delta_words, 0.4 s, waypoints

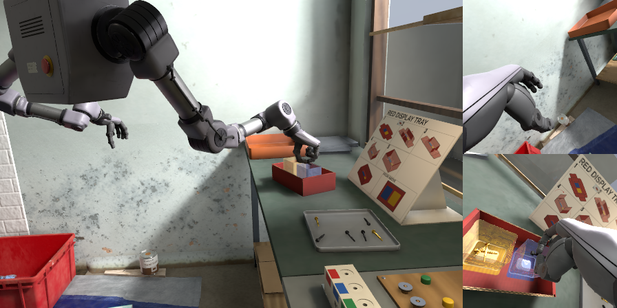R 256 359 1206, 0 100 -1, 99 0 12, 0, tips 15 38 108, 21 53 110, 5 44 63, -12 43 56, -28 40 51. L -492 280 1435, 8 97 23, -31 24 -92, 70, tips 15 -4 124, 24 -89 125, 5 -89 125, -15 -90 122, -37 -90 109. Base. Camera 450, -1 25 97, 100 5 0

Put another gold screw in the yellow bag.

R right 1 down 5 away 1 tipaway 0 open 5t500494500i501508500m500500506r500497506l501499505 L right 0 tipaway 0t500499500i500500500m500500500r500500500l500500500 B500499500
